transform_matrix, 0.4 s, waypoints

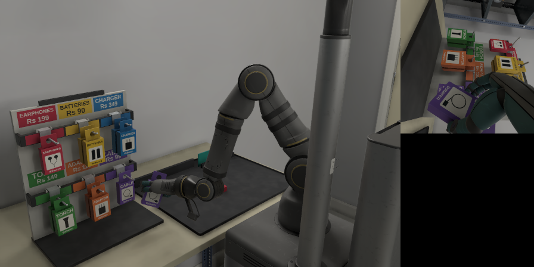R 447 220 127, 81 -22 -55, 48 79 38, 51, tips 13 6 105, 18 69 105, 3 70 105. Base. Camera -408 795 682, 70 -63 -34, -67 -74 0
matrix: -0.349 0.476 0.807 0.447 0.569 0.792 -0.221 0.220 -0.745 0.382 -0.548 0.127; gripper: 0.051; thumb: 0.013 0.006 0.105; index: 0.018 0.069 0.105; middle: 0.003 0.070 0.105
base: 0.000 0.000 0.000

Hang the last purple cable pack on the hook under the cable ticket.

matrix: -0.408 0.222 0.885 0.449 0.275 0.955 -0.113 0.239 -0.870 0.197 -0.451 0.122; gripper: 0.036; thumb: 0.014 0.020 0.104; index: 0.018 0.060 0.104; middle: 0.003 0.064 0.104
